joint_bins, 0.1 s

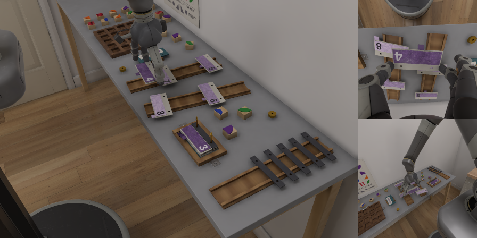R joints 13 41 31 117 -48 36 -55, 529 116 104, 3 2 -100, -3 100 2, 114, tips 0 -72 176, 30 99 175, 0 65 178, -30 99 174. Torso joints 886. Camera 297 -844 723, 23 72 -66, 93 -36 -7

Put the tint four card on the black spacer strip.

139 129 129 127 129 129 115 165 128 128 128 128 127 128 128 129 128 128 127 128 128
